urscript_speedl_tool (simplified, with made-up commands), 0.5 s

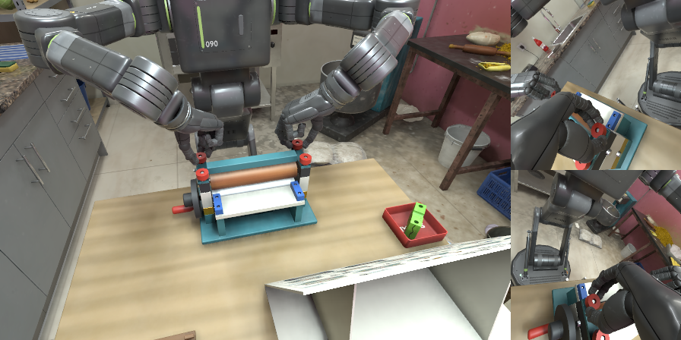R -125 369 489, 0 100 0, 46 0 89, 17, tips 14 32 123, 24 64 125, 6 65 124, -10 40 61, -21 39 56. L 94 371 536, 0 100 0, 95 0 -31, 17, tips 17 -33 123, 24 -65 125, 6 -66 125, -10 -41 60, -21 -41 54. Base. Camera 1429, -1 64 76, 100 1 0

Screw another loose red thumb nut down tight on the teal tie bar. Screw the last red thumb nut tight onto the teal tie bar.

right: speedl(in_tool([0.004, -0.001, -0.002, 0.00, -0.01, 1.69]), a=5)
right: rq_move(249)
right: set_thumb([-0.003, -0.015, 0.006])
right: set_index([0.001, 0.006, 0.001])
right: set_middle([0.000, 0.007, 0.003])
right: set_ring([0.000, 0.000, -0.004])
right: set_little([-0.001, -0.001, -0.002])
left: speedl(in_tool([-0.003, -0.003, 0.000, 0.00, -0.01, 1.68]), a=5)
left: rq_move(248)
left: set_thumb([-0.001, 0.015, 0.007])
left: set_index([0.000, -0.006, 0.003])
left: set_middle([0.000, -0.007, 0.004])
left: set_ring([0.000, -0.003, -0.004])
left: set_little([-0.001, 0.001, -0.002])
set_base([0.000, 0.000, 0.000])
